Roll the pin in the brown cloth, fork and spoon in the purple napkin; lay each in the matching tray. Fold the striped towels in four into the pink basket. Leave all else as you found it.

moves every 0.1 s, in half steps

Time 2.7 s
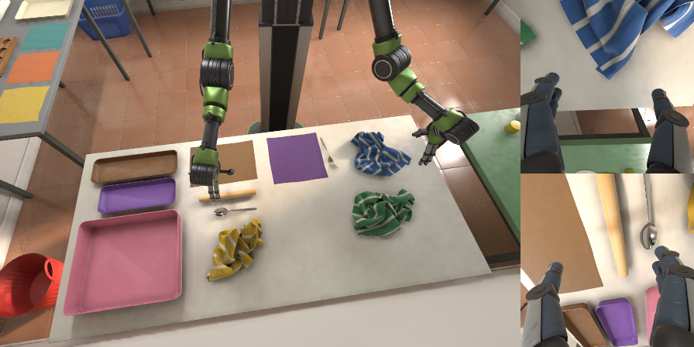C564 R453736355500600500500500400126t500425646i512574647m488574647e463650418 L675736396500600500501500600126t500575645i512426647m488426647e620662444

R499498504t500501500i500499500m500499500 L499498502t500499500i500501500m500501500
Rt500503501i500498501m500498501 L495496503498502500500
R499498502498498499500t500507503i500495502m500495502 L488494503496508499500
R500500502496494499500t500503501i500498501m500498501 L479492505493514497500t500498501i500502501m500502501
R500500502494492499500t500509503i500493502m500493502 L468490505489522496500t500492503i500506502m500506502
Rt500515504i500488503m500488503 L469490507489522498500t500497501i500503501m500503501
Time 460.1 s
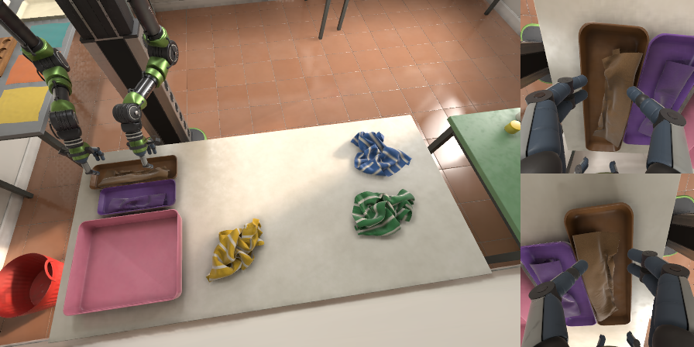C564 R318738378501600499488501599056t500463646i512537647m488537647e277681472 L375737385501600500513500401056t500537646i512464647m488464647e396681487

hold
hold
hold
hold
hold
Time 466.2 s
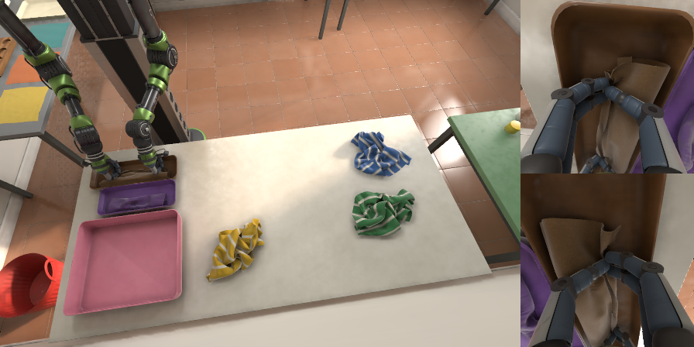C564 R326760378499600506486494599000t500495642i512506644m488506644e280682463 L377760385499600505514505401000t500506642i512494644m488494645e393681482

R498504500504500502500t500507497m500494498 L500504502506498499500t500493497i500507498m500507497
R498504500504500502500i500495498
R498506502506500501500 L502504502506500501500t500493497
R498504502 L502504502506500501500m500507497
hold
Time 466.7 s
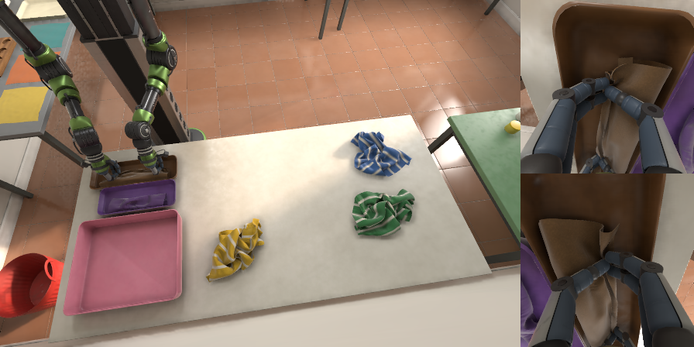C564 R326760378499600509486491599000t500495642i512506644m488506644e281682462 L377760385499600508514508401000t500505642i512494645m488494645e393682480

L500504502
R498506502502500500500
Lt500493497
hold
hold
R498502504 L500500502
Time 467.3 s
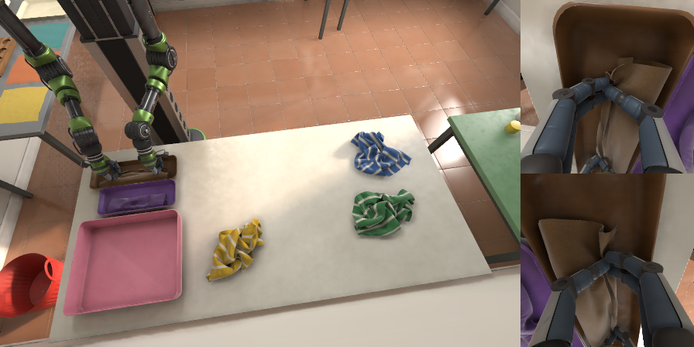C564 R326760378499600510486490599000t500495642i512506644m488506644e281682461 L377760385499600509514509401000t500505642i512494645m488494645e393682479

R498498504 L500496502500500500500
R500490502498500500500 L500490502498500500500i500507497
R500482502496500500500 L500482500496500498500
R500474502494500501500 L500476500494500499500m500507497
R500472502494500501500 L500474500
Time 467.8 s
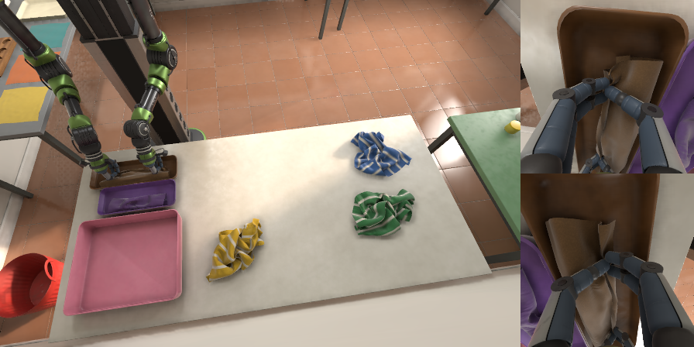C564 R326757378499600508486492599000t500495642i512506644m488506644e280682463 L377757385499600507514507401000t500505642i512494645m488494645e393682481

R500472500494500501500 L500474500496502498500
R500474498 L500474498496502498500t500492497
R500474498496500498500 L500474496
R500474498 L500474496496500500500
R500474498496500500500 L500474496m500508497
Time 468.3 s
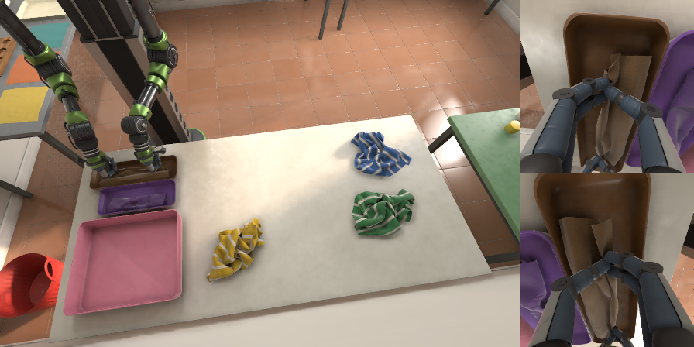C564 R327752377499600505486495599000t500495642i512506644m488506644e279681464 L377751384500600504514504401000t500505642i512494645m488494645e393681482

R502474496496500500500 L502476496496500500500
R501474494 L501476494i500508497
R501474492 L501476494t500492496
R501476492498500500500 L501474492498500498500
R501476492 L501474490m500509496
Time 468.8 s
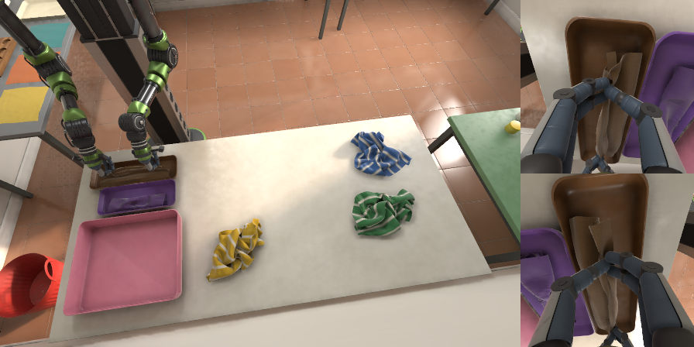C564 R327746376499600503486497599000t500495642i512506644m488506644e279681464 L377746383500600503514503401000t500505642i512494645m488494645e393681483

R501476490496500498500 L501474490496500498500
R501474490 L501474490
R501476488 L501476490
R503476488498500500500 L501476488
R503476486 L503476486
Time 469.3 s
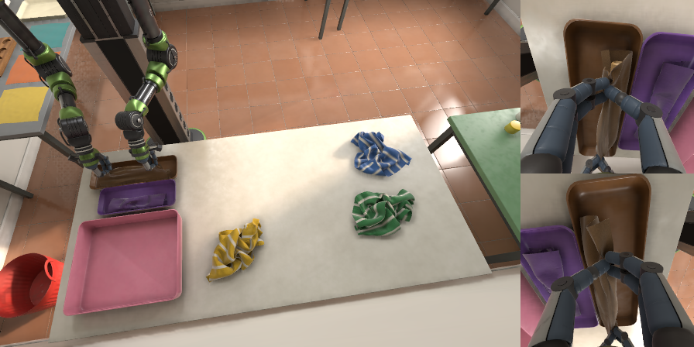C564 R327742373500600501486499599000t500495642i512506644m488506644e280682464 L377742380500600501514501401000t500505643i512494645m488494645e393681481

R503478486 L503478486
R503482490 L501482490
R501486494 L499486494
L500492498
R500494500
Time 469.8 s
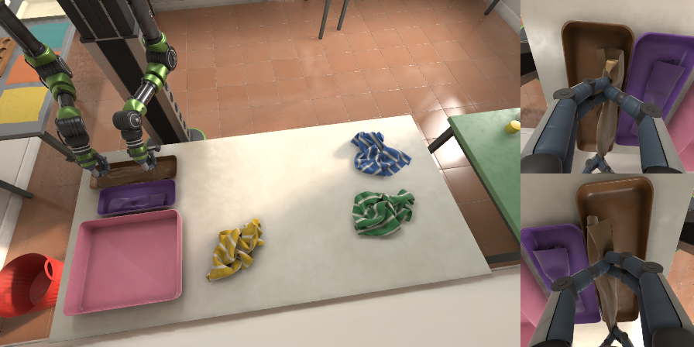C564 R328738371499600501486499599000t500495642i512506644m488506644e281682462 L378738378500600501514501401000t500505643i512494645m488494645e392682479

R500498500
hold
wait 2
R500496502 L500496502498500500500
R500492502 L500492502
R498488502 L500488502
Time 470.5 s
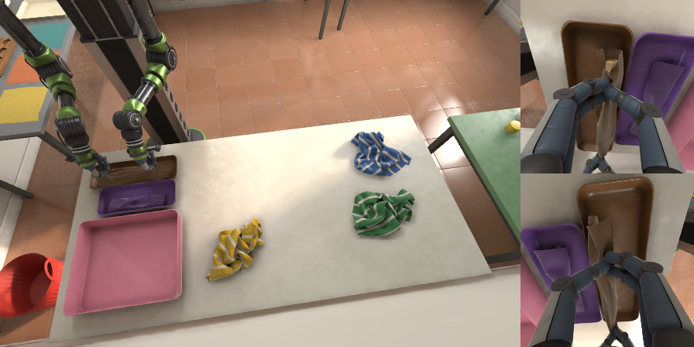C564 R328738371499600501486499599000t500495642i512506644m488506644e281682462 L378738378500600501514501401000t500505643i512494645m488494645e392682480

R498484504 L500484502
R498482504 L498480502
R500480502 L498480502
R500478502 L498478504
R500478502 L500478504
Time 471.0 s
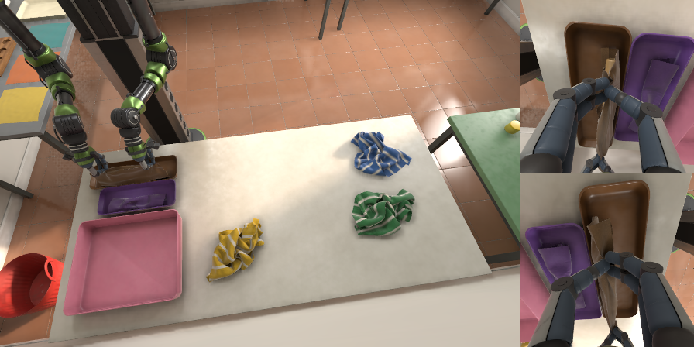C564 R328735371499600501486499599000t500495642i512506644m488506644e281682462 L378735378500600500514500401000t500505643i512494645m488494645e393682480

R500480502 L500478504
R500480502 L500480502500498500500
R500478502 L500478502
R500478504 L498478502
R500478502 L498478502
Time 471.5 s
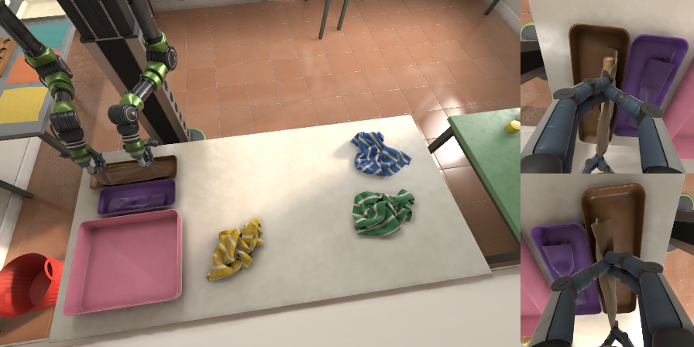C564 R328730371499600501486499599000t500495642i512506644m488506644e281682462 L378730378500600500514500401000t500505642i512495645m488494645e393682480

R500478502 L500478502
R498478502 L500478502498500500500
R498478502498500498500 L500478502
R500478502 L500480504
R500480504 L498478504
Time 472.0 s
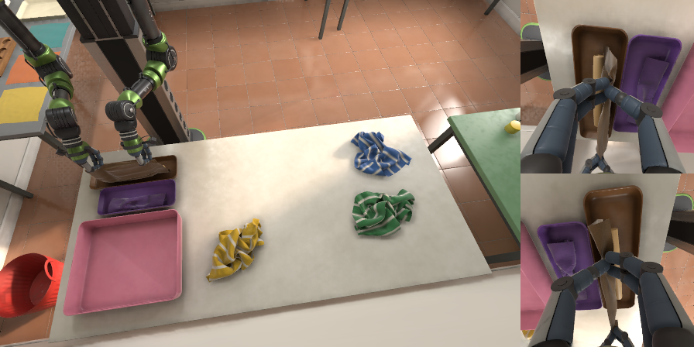C564 R328726371500600500486500599000t500495642i512506644m488506644e281682462 L378726378500600500514500401000t500505642i512495645m488494645e393682480

R500480504 L498480504
R498480502 L498480502
R498484502 L500484502
R500488502 L500488502
R500492502
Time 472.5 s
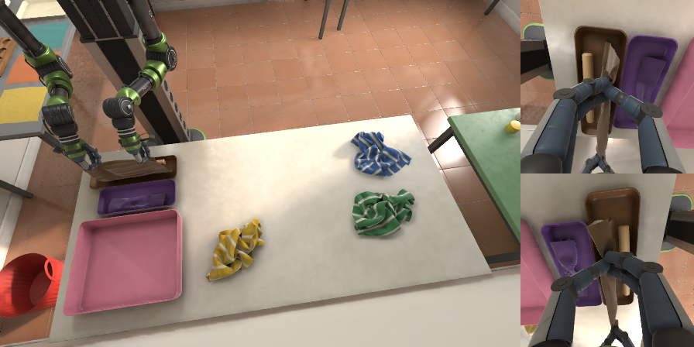C564 R328722371500600500486500599000t500495642i512506644m488506644e281682462 L378722378500600500514500401000t500505642i512495645m488494645e392682479

hold
hold
hold
hold
hold
